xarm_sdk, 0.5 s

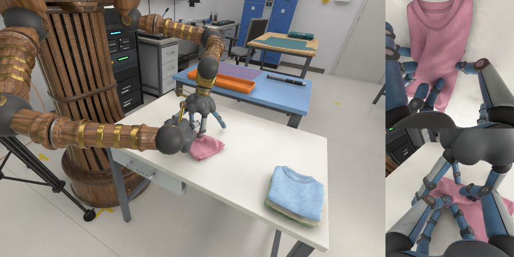R 669 -31 749, -41 73 -54, 77 -5 -64, 0, tips 0 -11 178, 45 0 179, 0 9 177, -48 0 179. L 678 52 726, -7 -10 -99, -82 57 0, 46, tips 0 33 179, 146 0 158, 0 -33 179, -146 0 158. Base. Camera 1063 -553 1231, -45 69 -57, 81 58 6
right.set_servo_cartesian([669.0, -30.9, 748.5, -130.2, -32.9, 53.7])
right.set_gripper_position(2)
right.move_thumb(0.0, -10.8, 178.4)
right.move_index(45.0, 0.1, 178.7)
right.move_middle(0.3, 9.2, 177.4)
right.move_ring(-47.6, 0.1, 179.4)
left.set_servo_cartesian([677.6, 51.6, 725.9, -180.0, -6.9, -124.6])
left.set_gripper_position(199)
left.move_thumb(0.0, 32.7, 178.9)
left.move_index(145.8, 0.1, 157.7)
left.move_middle(0.1, -32.7, 178.8)
left.move_ring(-145.7, 0.0, 157.6)
base.move(0.0, 0.0, 0.0)

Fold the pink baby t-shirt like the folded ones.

right.set_servo_cartesian([668.9, -30.7, 748.7, -130.1, -32.8, 53.7])
right.move_thumb(0.0, 14.4, 161.3)
right.move_index(45.7, 0.1, 179.4)
right.move_middle(-0.3, -24.1, 151.3)
right.move_ring(-47.5, 0.1, 179.3)
left.set_servo_cartesian([677.2, 51.2, 717.4, -179.8, -7.0, -124.7])
left.set_gripper_position(194)
left.move_thumb(0.0, 30.5, 178.8)
left.move_middle(0.3, -32.6, 179.0)
